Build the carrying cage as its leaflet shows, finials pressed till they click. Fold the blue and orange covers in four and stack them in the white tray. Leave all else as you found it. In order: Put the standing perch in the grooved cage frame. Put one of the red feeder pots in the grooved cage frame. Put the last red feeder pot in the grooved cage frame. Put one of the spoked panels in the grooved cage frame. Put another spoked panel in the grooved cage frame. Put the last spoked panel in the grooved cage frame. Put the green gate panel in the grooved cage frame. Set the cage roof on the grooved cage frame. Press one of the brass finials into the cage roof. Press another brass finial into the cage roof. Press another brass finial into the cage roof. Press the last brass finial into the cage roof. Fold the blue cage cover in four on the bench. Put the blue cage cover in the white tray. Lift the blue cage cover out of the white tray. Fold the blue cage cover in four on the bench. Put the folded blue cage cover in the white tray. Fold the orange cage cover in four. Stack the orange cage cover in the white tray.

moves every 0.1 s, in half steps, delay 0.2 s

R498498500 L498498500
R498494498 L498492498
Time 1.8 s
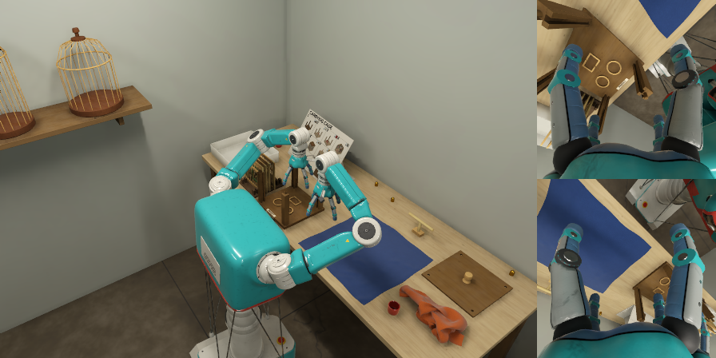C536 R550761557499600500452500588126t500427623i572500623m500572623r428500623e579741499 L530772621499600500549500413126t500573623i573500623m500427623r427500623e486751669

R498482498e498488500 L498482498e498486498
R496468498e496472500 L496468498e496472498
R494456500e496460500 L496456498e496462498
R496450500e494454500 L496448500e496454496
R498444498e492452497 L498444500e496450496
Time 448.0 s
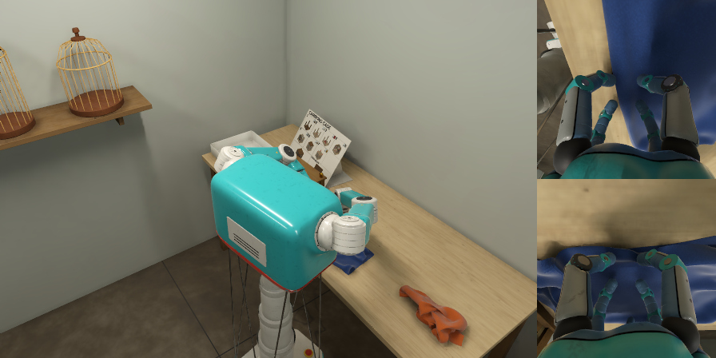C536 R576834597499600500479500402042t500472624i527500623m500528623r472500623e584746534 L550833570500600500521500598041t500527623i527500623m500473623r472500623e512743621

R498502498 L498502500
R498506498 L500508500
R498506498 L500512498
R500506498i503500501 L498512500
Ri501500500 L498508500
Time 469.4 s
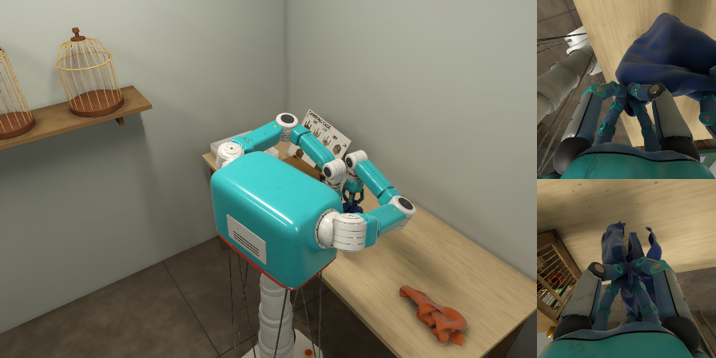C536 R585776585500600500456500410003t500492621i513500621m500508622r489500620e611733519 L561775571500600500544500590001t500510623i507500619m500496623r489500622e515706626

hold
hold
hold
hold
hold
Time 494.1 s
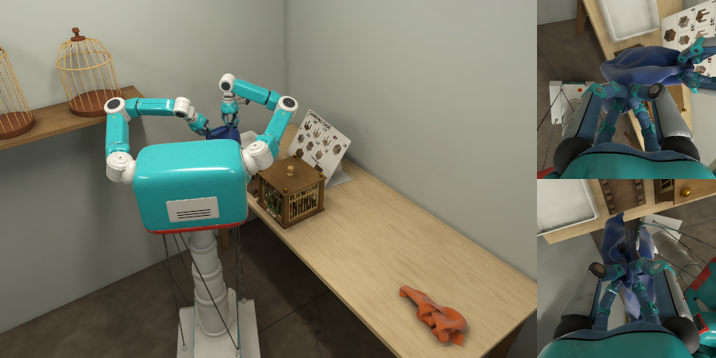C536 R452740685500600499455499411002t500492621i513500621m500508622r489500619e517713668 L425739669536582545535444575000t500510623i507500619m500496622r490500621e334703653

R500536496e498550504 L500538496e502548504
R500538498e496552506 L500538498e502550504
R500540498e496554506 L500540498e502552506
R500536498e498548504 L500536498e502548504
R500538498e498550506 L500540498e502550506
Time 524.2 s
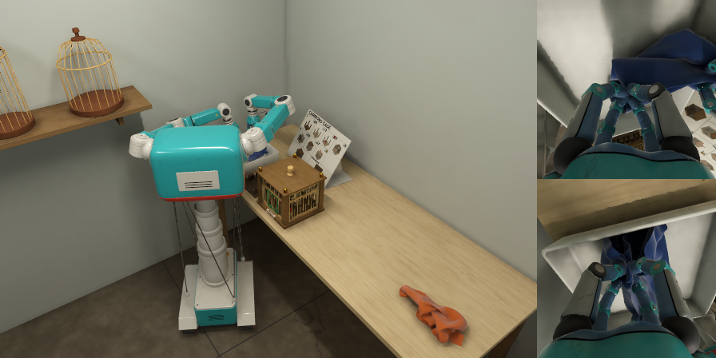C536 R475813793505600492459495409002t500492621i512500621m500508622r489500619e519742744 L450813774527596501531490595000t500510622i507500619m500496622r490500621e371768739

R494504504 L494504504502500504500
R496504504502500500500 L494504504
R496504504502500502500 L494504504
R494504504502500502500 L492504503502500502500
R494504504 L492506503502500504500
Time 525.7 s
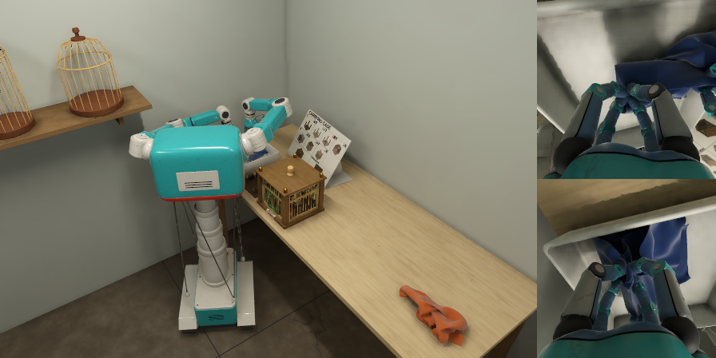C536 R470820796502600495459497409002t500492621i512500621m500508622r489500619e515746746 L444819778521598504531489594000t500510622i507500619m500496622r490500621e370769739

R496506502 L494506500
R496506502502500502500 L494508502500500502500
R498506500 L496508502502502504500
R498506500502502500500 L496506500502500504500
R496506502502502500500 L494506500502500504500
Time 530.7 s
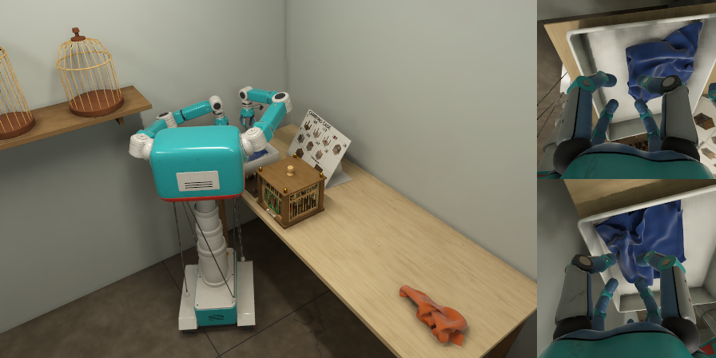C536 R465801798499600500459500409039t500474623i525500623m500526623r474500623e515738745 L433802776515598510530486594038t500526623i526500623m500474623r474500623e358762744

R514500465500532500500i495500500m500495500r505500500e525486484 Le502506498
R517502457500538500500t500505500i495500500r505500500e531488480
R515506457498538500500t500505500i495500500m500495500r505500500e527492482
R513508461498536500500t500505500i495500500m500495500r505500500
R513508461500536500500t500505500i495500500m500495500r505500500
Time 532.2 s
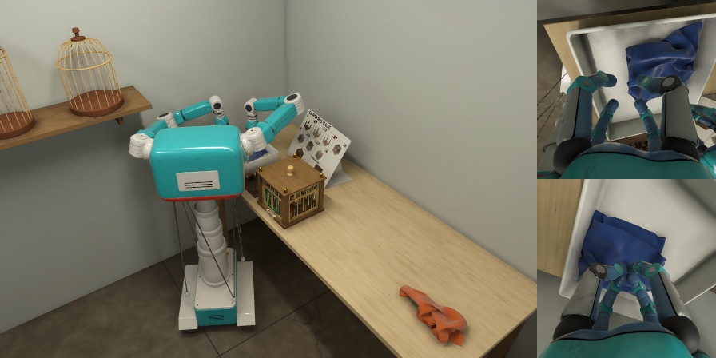C536 R473810772500600500403500478001t500493622i507500622m500507621r492500621e532736733 L433801776515598510530486594038t500526623i526500623m500474623r474500623e358762744

R504528468500536500500
R502530468500534500500i499500500m500499500
R501518480500522500500
hold
hold
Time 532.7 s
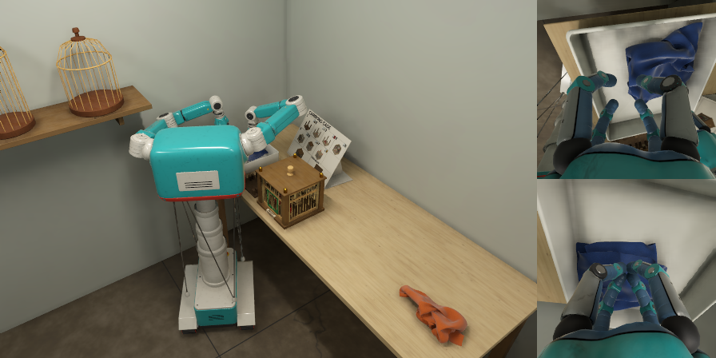C536 R474818763500600500401500510004t500491623i509500624m500509623r491500624e534737732 L433802776514598510530486594038t500526623i526500623m500474623r474500623e358762744

hold
R502498500t500492500i508500500m500508500r492500500
R506500500t500485500i516500500m500516500r484500500
R510502501t500483500i517500500m500517500r483500500
R512502501500498500500t500489500
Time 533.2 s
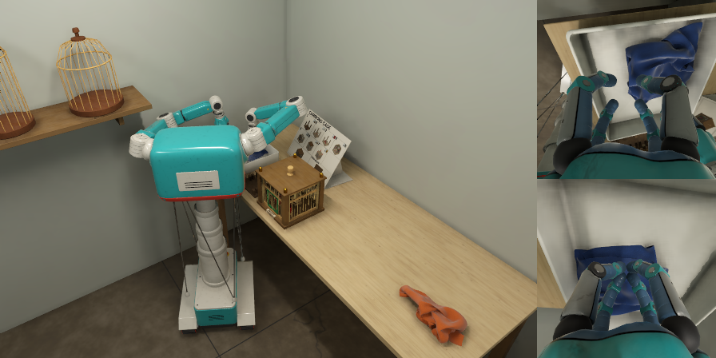C536 R475819763500600500401500511016t500484623i514500623m500514623r486500623e534737731 L433801776515598510530486594038t500526623i526500623m500474623r474500623e358762744

R510502501
R510502501
R510502503
R510502503500498500500
R510504501
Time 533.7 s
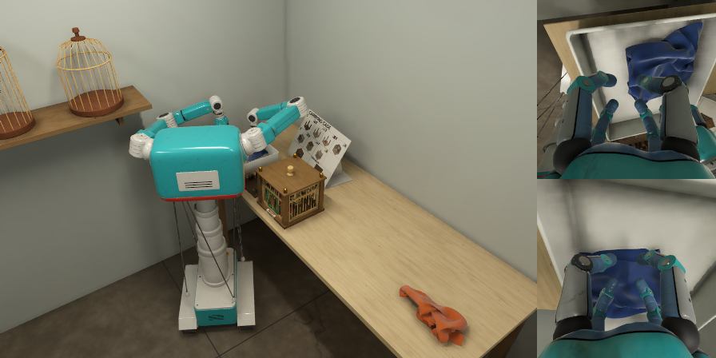C536 R478820764500600500401500511039t500474623i526500624m500526623r474500623e536738730 L433801776515598510530486594038t500526623i526500623m500474623r474500623e358762744

R510504501
R508504501
R508504501500498500500
R508504501
R508504503
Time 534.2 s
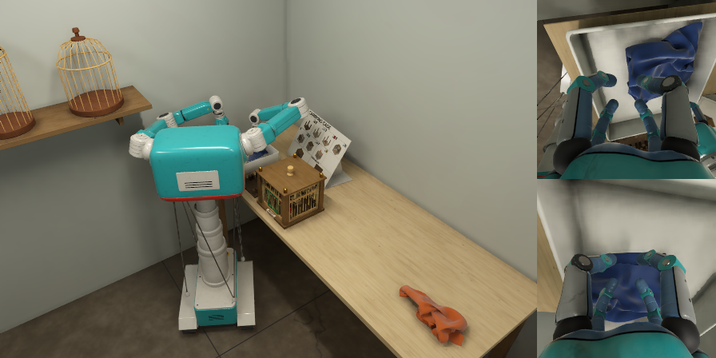C536 R480822765500600499400500509040t500474623i527500624m500527623r473500623e537739729 L433801776515598510530486594038t500526623i526500623m500474623r474500623e358762744

R508506503502498500500
R508506501
R508506501
R506506500
R506506500
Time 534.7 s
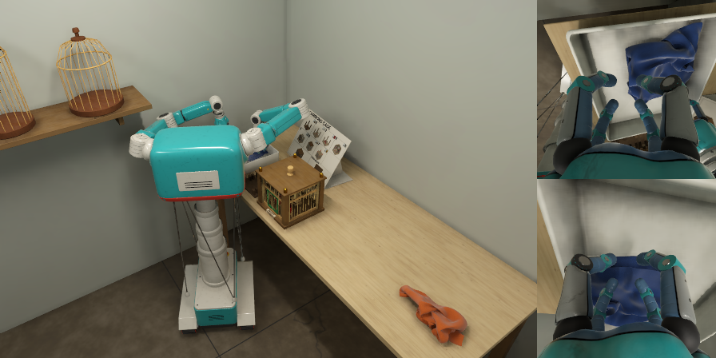C536 R482824766500600500400500508040t500474623i527500624m500527623r473500623e537740729 L433801776515598510530486594038t500526623i526500623m500474623r474500623e358762744

R506508500500498500500
R506508500
R504508500
R504508500
R504508500
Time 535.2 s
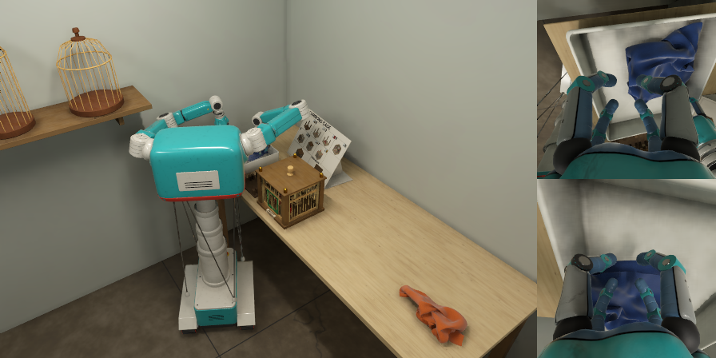C536 R484827766500600500400500507040t500474623i527500624m500527623r473500623e538741729 L433801776515598510530486594038t500526623i526500623m500474623r474500623e358762744

R504508500500498500500
R504508500
R502508498
R502508498
R502508500
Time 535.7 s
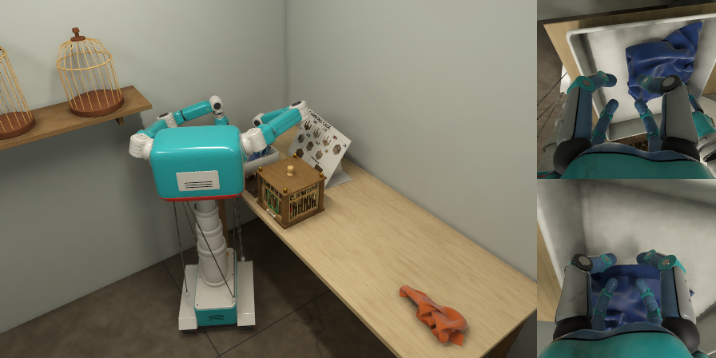C536 R485830766500600500400500506040t500474623i527500624m500527623r473500623e538743729 L433801776515598510530486594038t500526623i526500623m500474623r474500623e358762744

R502508500
hold
R500500498
hold
hold
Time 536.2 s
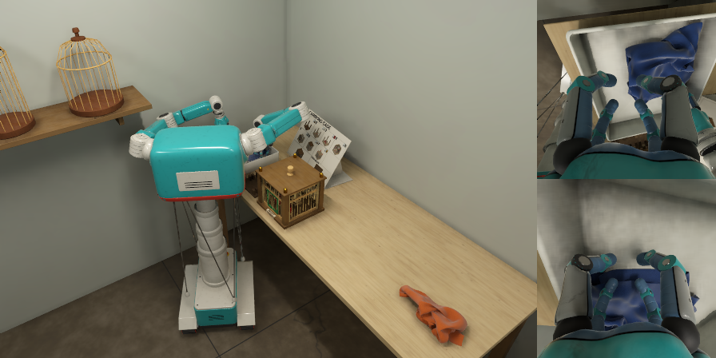C536 R485832767500600500400500506040t500474623i527500624m500527623r473500623e538744729 L433801776515598510530486594038t500526623i526500623m500474623r474500623e358762744

hold
R500504500
R498510502
hold
R500500500
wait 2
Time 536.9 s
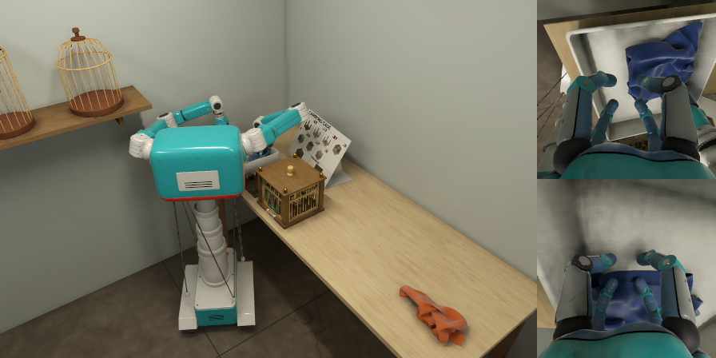C536 R485834767500600500400500506040t500474623i527500624m500527623r473500623e537745730 L433801776515598510530486594038t500526623i526500623m500474623r474500623e358762744

hold
R500500498
R500506498
R500510498
R500512498
R500510498
hold
R502506498
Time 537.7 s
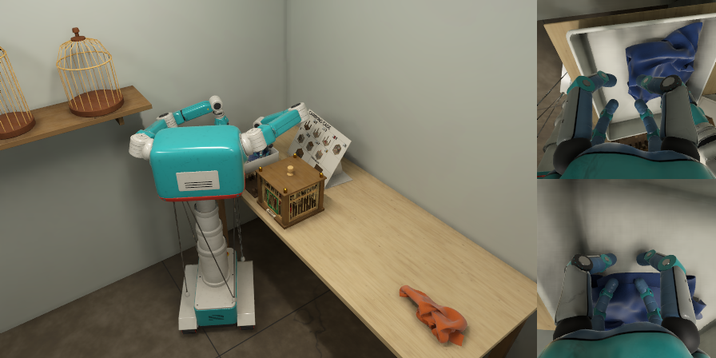C536 R485835767500600500400500506039t500474623i526500623m500526623r474500623e537746730 L433801776515598510530486594038t500526623i526500623m500474623r474500623e358762744

R502504498
Rm500502501
R500502498
Rr498500501
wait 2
R500504498t500505500i495500500m500496501r504500501
Rm500496500r504500500
Rt500505500i494500500m500495500r505500500
Rt500505500i494500500m500495500r505500500
Rt500505500i495500500r505500500
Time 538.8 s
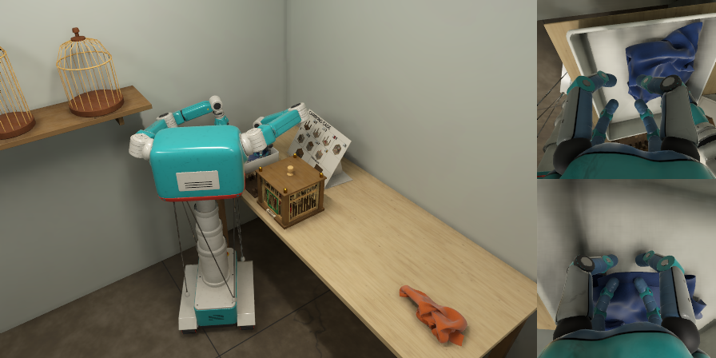C536 R484835767500600500400500506032t500478623i523500623m500523623r477500623e537746730 L433801776515598510530486594038t500526623i526500623m500474623r474500623e358762744

Rt500505500i495500500m500496500r505500500
Rt500505500i494500500m500496500r505500500
Rt500505500i495500500m500496500r504500500
Rt500505500i495500500m500496501r504500501
R502502498t500505500i495500500m500496501r504500501
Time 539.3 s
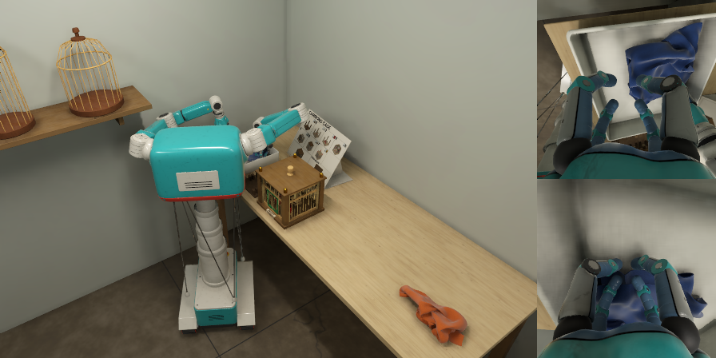C536 R484835767500600500400500506019t500485623i516500623m500517623r484500623e537746730 L433801776515598510530486594038t500526623i526500623m500474623r474500623e358762744

Rt500505500i495500500m500496501r504500501
Rt500505500i494500500m500495500r505500500
Rt500505500i494500500m500495500r505500500
Rt500506500i494500500m500495500r505500500
Rt500506500i492500502m500494500r506500500
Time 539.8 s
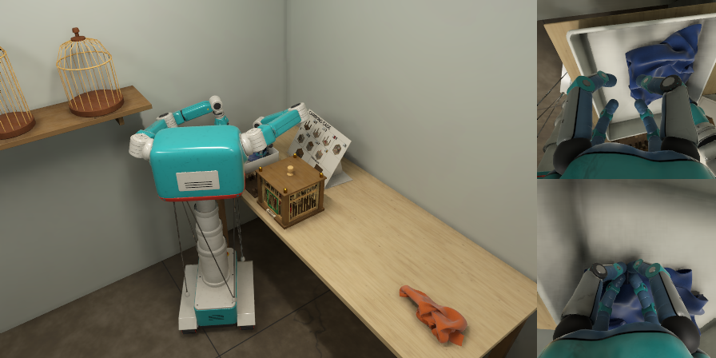C536 R485835767500600500400500506006t500492624i509500624m500512623r490500623e537746730 L433801776515598510530486594038t500526623i526500623m500474623r474500623e358762744

Rt500507499i491500500m500499499r507500499
Rt500507498r509500501
Rt500507497m500494498r511500499
R502506494t500516490i479500488m500481490r519500487
R502506494t500525483i465500477m500469480r529500474
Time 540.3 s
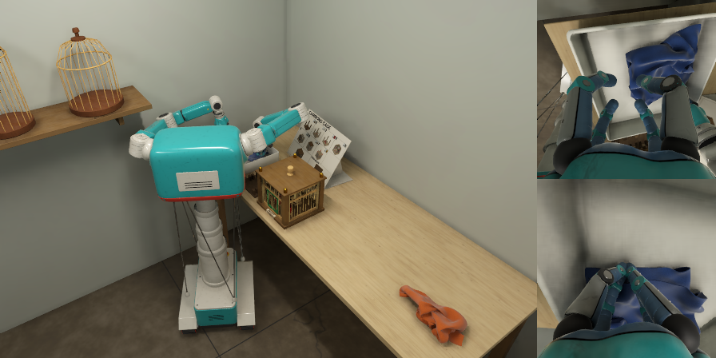C536 R485834768500600501400500506005t500493626i505500627m500512624r492500627e537746730 L433801776515598510530486594038t500526623i526500623m500474623r474500623e358762744

Rt500529478i459500468m500464472r535500466
R500504496t500528480i460500469r535500469
Rr534500470
Rt500528480m500466473
hold
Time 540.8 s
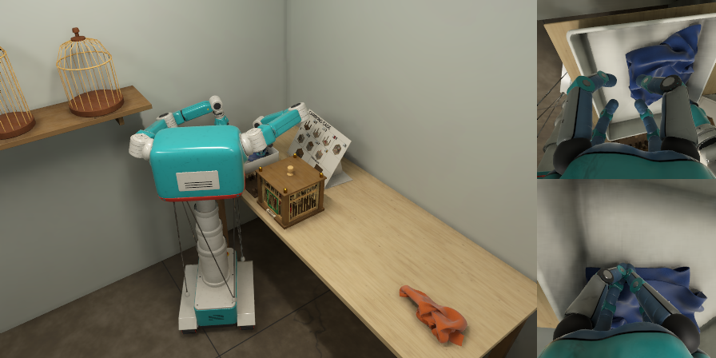C536 R484834767500600500400500506001t500494625i503500627m500509624r494500625e537746730 L433801776515598510530486594038t500526623i526500623m500474623r474500623e358762744

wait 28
R500504498
hold
hold
hold
R500502498
hold
R500504500
hold
hold
R500502498
hold
hold
hold
hold
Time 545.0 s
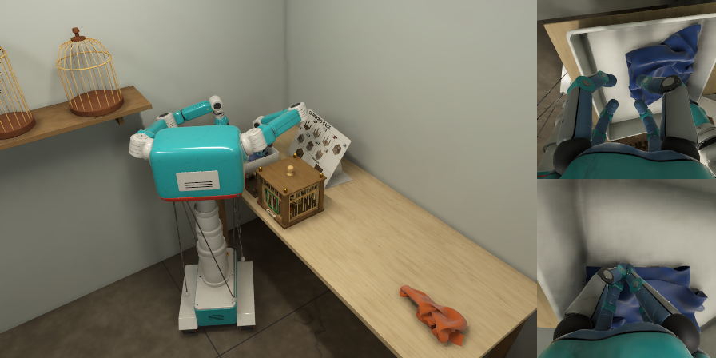C536 R484834768500600500400500506001t500494625i503500627m500509624r494500625e537746731 L433801776515598510530486594038t500526623i526500623m500474623r474500623e358762744

Ri461500469
Ri461500469
Ri461500469
Ri461500469
Ri461500469
Ri461500469
Ri461500469
Ri461500469
Ri461500469
Ri461500469
Ri461500469
Ri461500469
Ri461500469
Ri461500469
Ri461500469
Ri461500469
Ri461500469
Ri461500469
Ri461500469
Ri461500469
Ri461500469
Ri461500469
Ri461500469
Ri461500469
Ri461500469
Ri461500469
Ri461500469
Ri461500469
R500494498i461500469 B500500500
R498486498i461500469
R496478498500498500500i461500469
R496474498i461500469
R496470498r533500471
R496470498
R496470496
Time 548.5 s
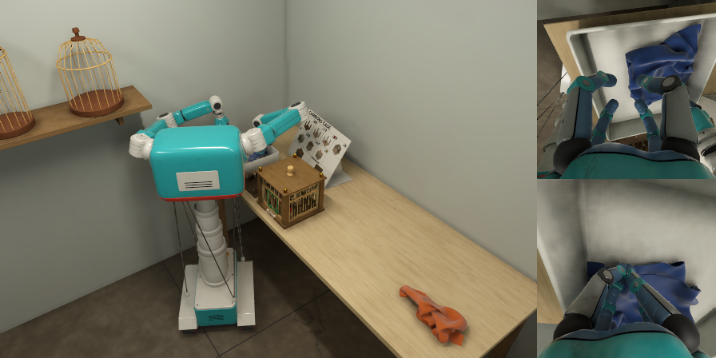C536 R484830768500600500400500505001t500494626i503500626m500509624r494500625e537743730 L433801776515598510530486594038t500526623i526500623m500474623r474500623e358762744

R496470496
R498474498
R498484498
hold
hold
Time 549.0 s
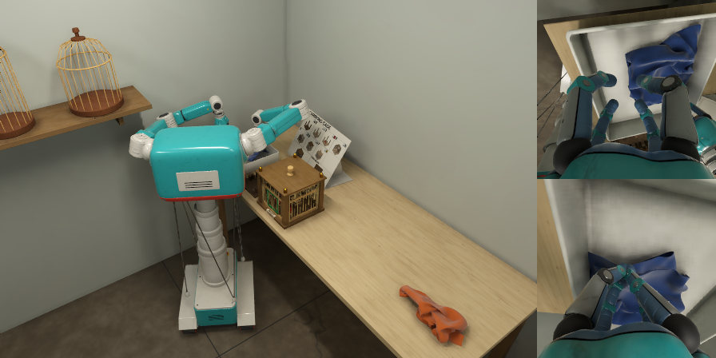C536 R483824767500600500400500506001t500494626i503500626m500508624r494500625e538741729 L433801776515598510530486594038t500526623i526500623m500474623r474500623e358762744

hold
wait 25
R494474502
R486452505
R482440505
R482442503
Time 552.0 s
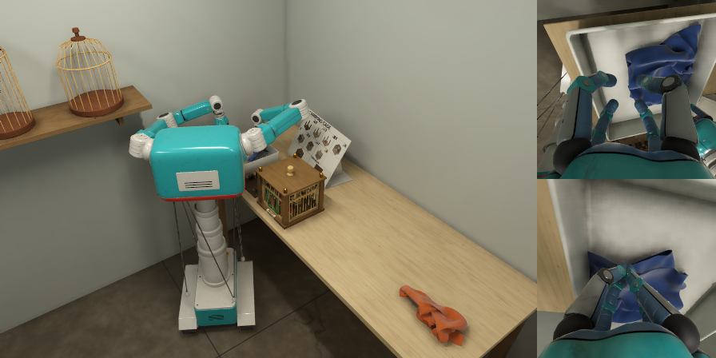C536 R482820768500600500400500506001t500494626i503500626m500508624r494500625e537739729 L433802776514598510530486594038t500526623i526500623m500474623r474500623e358762744

R482442503
R484442503e490472501
R486442501e488470501
R486442501
R488442499
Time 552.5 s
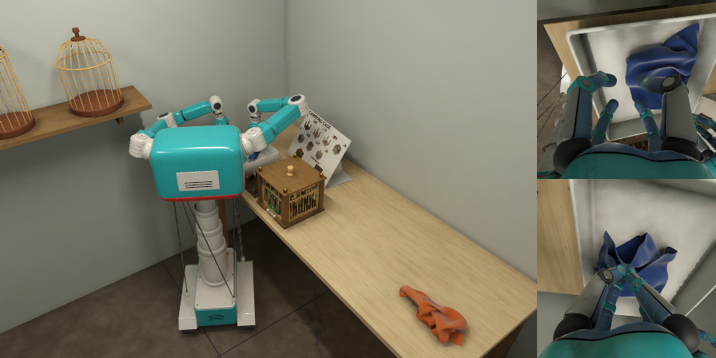C536 R477805769500600500400500506001t500494626i503500626m500508624r494500625e535732729 L433802776514598510530486594038t500526623i526500623m500474623r474500623e358762744

R488442497502500500500
R490442495506502500500
R492440494510500503500
R492440494510500503500
R492442494510500503500
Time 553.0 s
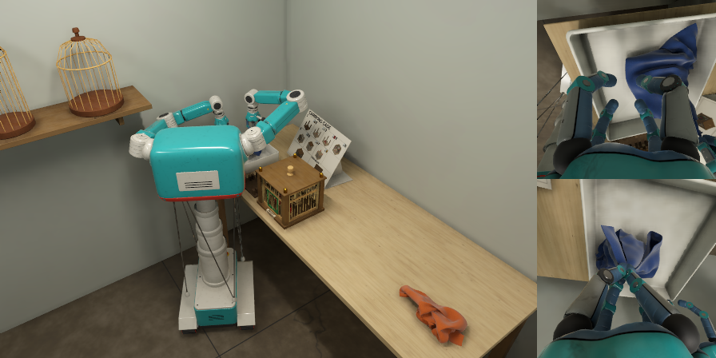C536 R474790769500600503400500506001t500494626i503500626m500508624r494500625e535726727 L433801776515598510530486594038t500526623i526500623m500474623r474500623e358762744

R490442493512500503500
R492440494512500501500
R492440494512500501500e499472484
R492442494512500503500
R492442494510500503500
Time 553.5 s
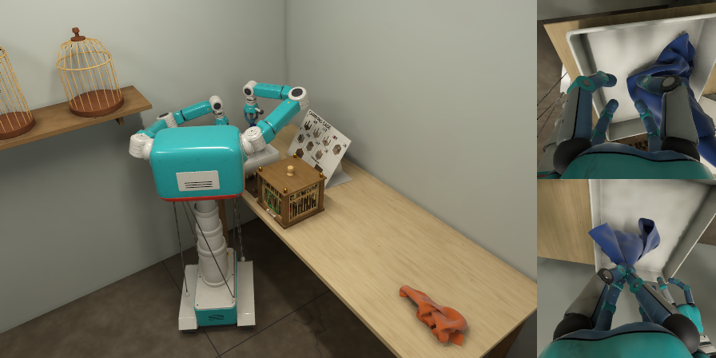C536 R472775769498599513400497506001t500494626i503500626m500508624r494500625e535720723 L433801776514598510530486594038t500526623i526500623m500474623r474500623e358762744

R494440496510500503500
R494440496512500503500
R494440494512500503500
R496440494514500503500
R496442494514500503500
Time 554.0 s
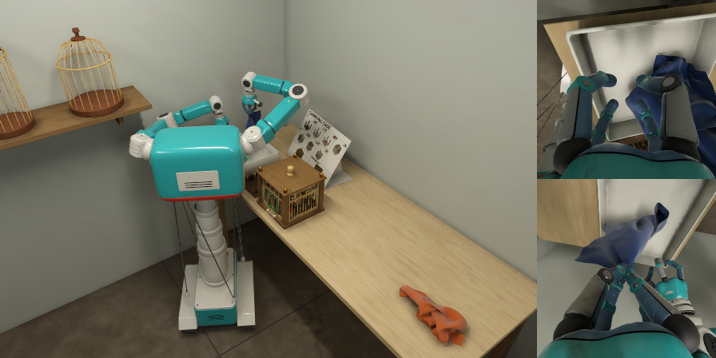C536 R470760768495597524400494505001t500494626i503500626m500508624r494500625e536715719 L433801776515598510530486594038t500526623i526500623m500474623r474500623e358762744

R496442494516500503500
R498440494518500503500
R499440492520500503500e506482476
R499442490520500503500
R497442490520500503500
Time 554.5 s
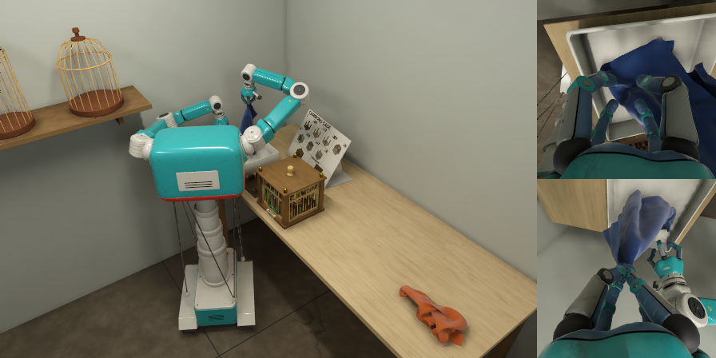C536 R469744767492592537401490504001t500494626i503500626m500508624r494500625e537711714 L433801776515598510530486594038t500526623i526500623m500474623r474500623e358762744

R499442492520500503500
R499442492520500503500
R501442490518500503500
R501440488518500505500
R501440490520500505500
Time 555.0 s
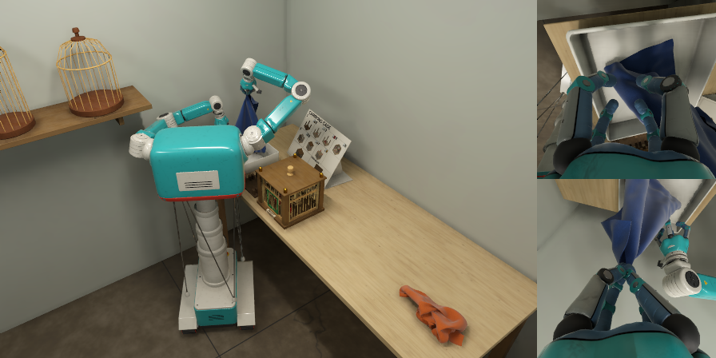C536 R469728766489583555401486502001t500494626i503500626m500509624r493500625e537708710 L433801776515598510530486594038t500526623i526500623m500474623r474500623e358762744

R501440490520500503500
R501446490518500503500
R501466492512500503500
hold
hold
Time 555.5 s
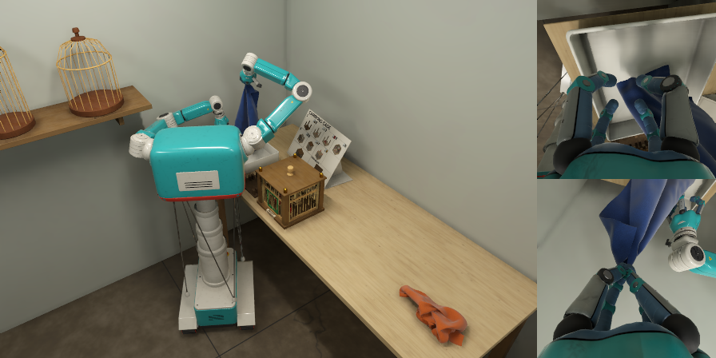C536 R469715764486573566402482499001t500494626i503500626m500509624r493500625e538707707 L433801776515598510530486594038t500526623i526500623m500474623r474500623e358762744

hold
R500496498
hold
hold
hold
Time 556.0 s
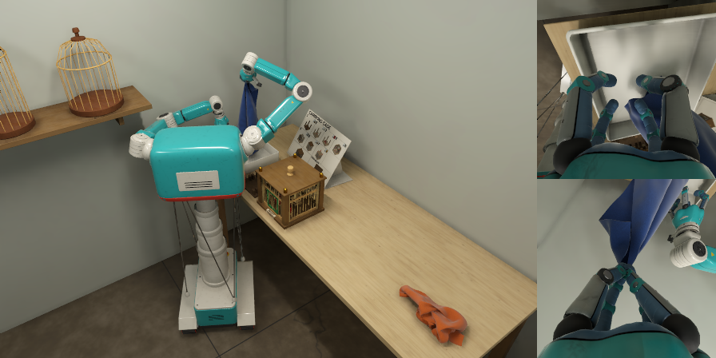C536 R469714764486573567402482499001t500494626i503500626m500509624r493500625e538707707 L433801776515598510530486594038t500526623i526500623m500474623r474500623e358762744

R500498498
hold
hold
hold
hold
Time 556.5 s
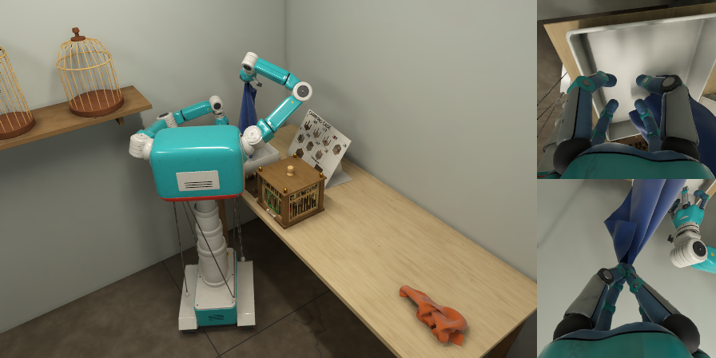C536 R469714764486573567402482499001t500494626i503500626m500509624r493500625e538707706 L433801776515598510530486594038t500526623i526500623m500474623r474500623e358762744

hold
Rt500528479
hold
Ri461500469
Ri461500469
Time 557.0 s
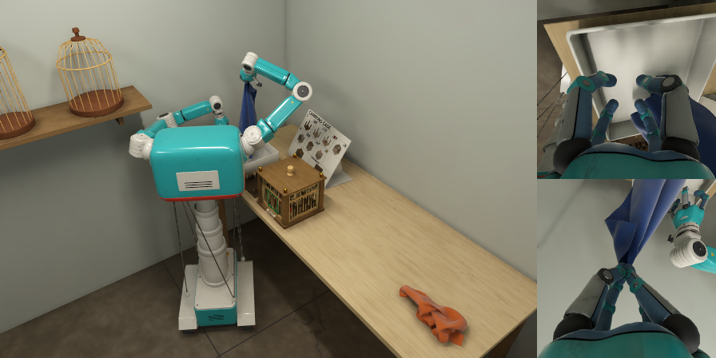C536 R469714764486573567402482499001t500494626i503500626m500508624r493500625e538707706 L433801776515598510530486594038t500526623i526500623m500474623r474500623e358762744

Ri461500469
Ri461500469
Ri461500469
Ri461500469
Ri461500469
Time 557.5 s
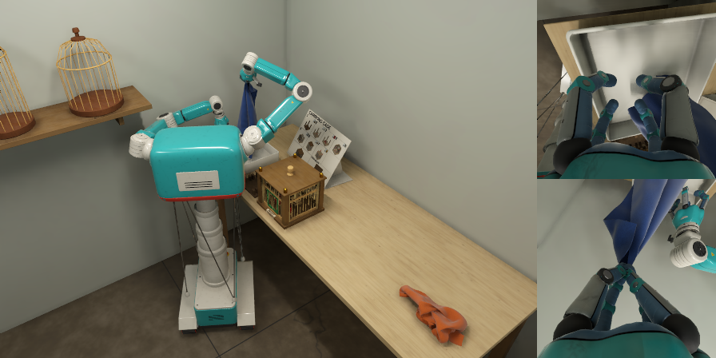C536 R469714764486573567402482499001t500494626i503500626m500508624r493500625e538707706 L433801776515598510530486594038t500526623i526500623m500474623r474500623e358762744

Ri461500469
Ri461500469
Ri461500469
Ri461500469
Ri461500469
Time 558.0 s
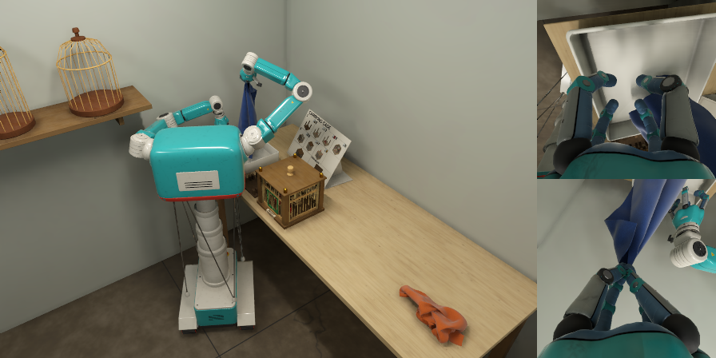C536 R469714764486573567402482499001t500494626i503500626m500508624r493500625e538707706 L433801776515598510530486594038t500526623i526500623m500474623r474500623e358762744

Ri461500469
Ri461500469
Ri461500469
Ri461500469
Ri461500469
Ri461500469
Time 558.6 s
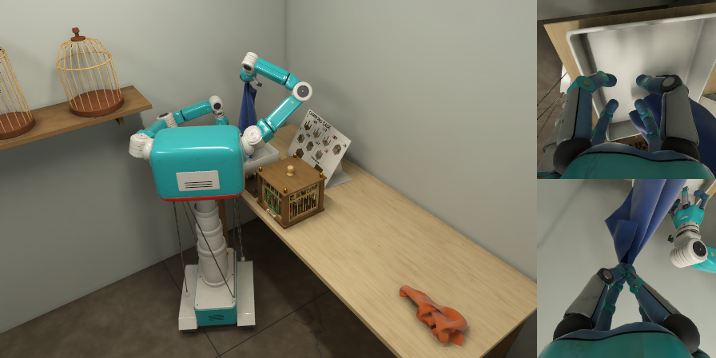C536 R469714764486573567402482499001t500494626i503500626m500508624r493500625e538707706 L433801776515598510530486594038t500526623i526500623m500474623r474500623e358762744

Ri461500469
Ri461500469
Ri461500469
Ri461500469
R500494498i461500469
R508476501504500498500i461500469e499492492
R516456501510502497500i461500469
R520446501514502497500i461500469
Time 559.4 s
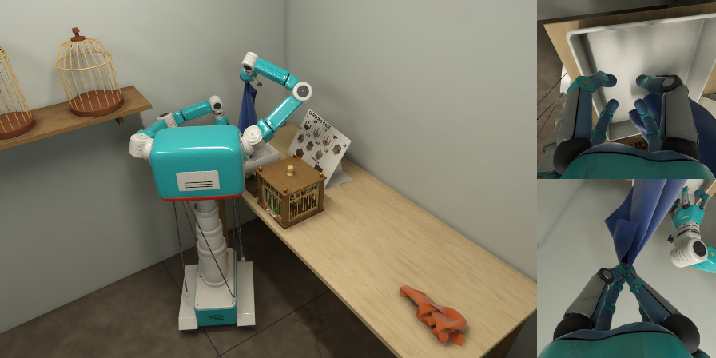C536 R470711765487572569401483499001t500494626i503500626m500508624r493500625e538706706 L433801776515598510530486594038t500526623i526500623m500474623r474500623e358762744

R520444501514502499500i461500469
R520444503512502499500i461500469
R520446503512502497500i461500469
R520446503514502497500i461500469
R518450503512502497500i461500469
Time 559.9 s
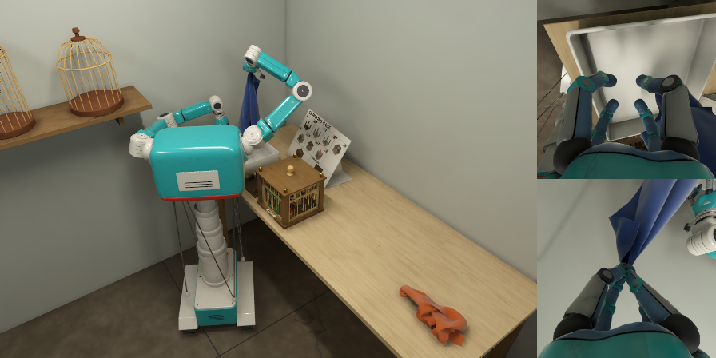C536 R475698766489564576401485499001t500494626i503500626m500508624r493500625e537704704 L433801776515598510530486594038t500526623i526500623m500474623r474500623e358762744

R512468501508500499500i461500469
R502486498i462500469
hold
hold
hold
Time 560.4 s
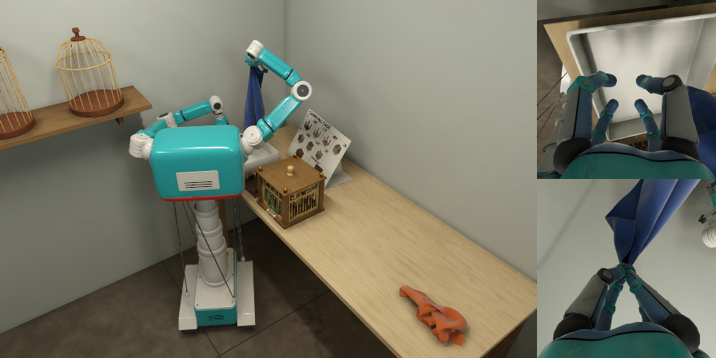C536 R478691767490559580401486498001t500494626i503500626m500508624r493500624e537703704 L433801776515598510530486594038t500526623i526500623m500474623r474500623e358762744

hold
hold
hold
B499500500
B492500501
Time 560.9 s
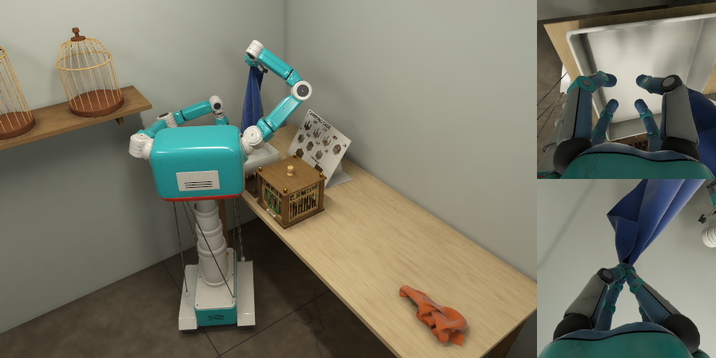C536 R478692767490559580401486498001t500494626i503500626m500508624r493500624e537703704 L433801776515598510530486594038t500526623i526500623m500474623r474500623e358762744

B480500501
B468500503
B458500504
B449500505
B441500505
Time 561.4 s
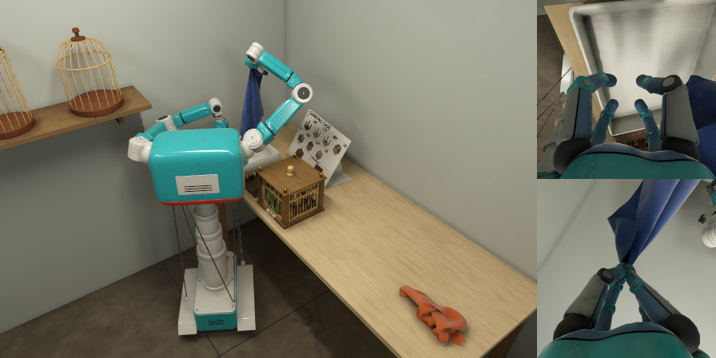C536 R478692755490559580401486498001t500494626i503500626m500508624r494500624e538703691 L433801763515598510530486594038t500526623i526500623m500474623r474500623e359762731

R500496494 B436500506
B434500506
B435500507
B439500507
B445500506
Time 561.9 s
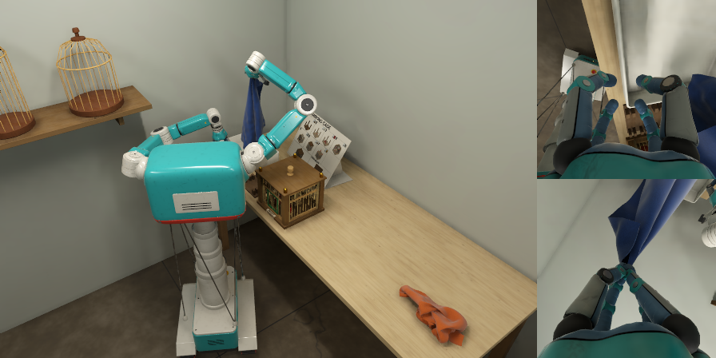C536 R479691719488559580401486496001t500494626i503500626m500508624r494500624e539703660 L434801727514598510528486595038t500526623i526500623m500474623r474500623e360762697

B453500505
B463501505
B475501505
B488501504
hold
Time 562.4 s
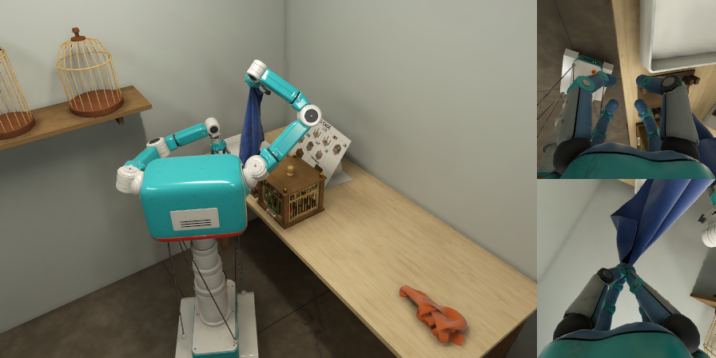C536 R480691700488559580401486495001t500494626i503500626m500508624r494500624e541703639 L435801708514598511527486595038t500526623i526500623m500474623r474500623e361762674

hold
hold
hold
hold
hold
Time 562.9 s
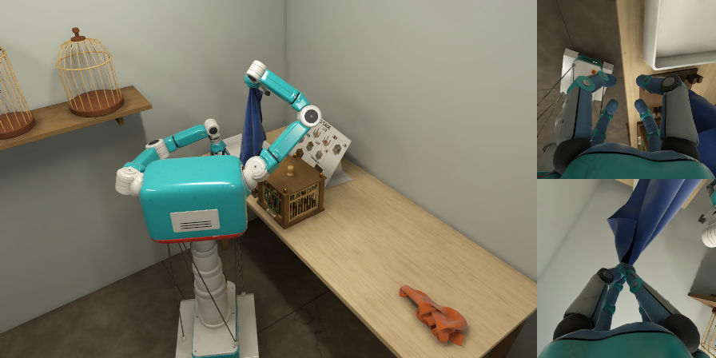C536 R479691700487559580401486495001t500494626i503500626m500508624r494500624e541703639 L434801707514598511527486595038t500526623i526500623m500474623r474500623e361762673

hold
hold
B500500500
R500496498 L500496498
R500488498e499496508 L500488498e498486500
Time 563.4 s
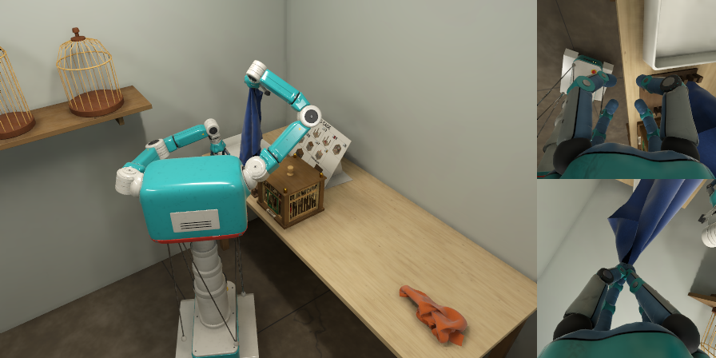C536 R479691700487559579401486495001t500494626i503500626m500508624r494500624e541703639 L434801708514598511527486595038t500526623i526500623m500474623r474500623e361762673

R500478496e497490516 L500478498e498470500
R500468496e497480516 L500468500e498458500
R500460498e497472514 L500460500e498452500
R500452498e495466516 L500450498e498444498
R500444498e491462517 L500444498e498440498
